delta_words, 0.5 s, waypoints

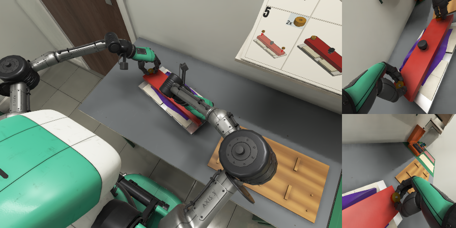R 53 718 346, 0 100 -1, 97 0 -25, 15, tips 11 32 123, 23 66 125, 6 58 122, -10 43 56, -22 42 51. L -162 714 577, 1 100 1, -97 1 -25, 16, tips 22 -31 124, 23 -61 124, 5 -64 125, -10 -42 56, -22 -42 51. Base. Camera 783, -9 89 44, 100 10 0

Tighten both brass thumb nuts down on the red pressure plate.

R right 1 up 1 away 4 cw 2 close 15t517526489i498485495m500498500r500500500l501500500 L up 1 away 2 cw 2 close 16t485475489i499507498m501513494r500501500l500500500 B500500500
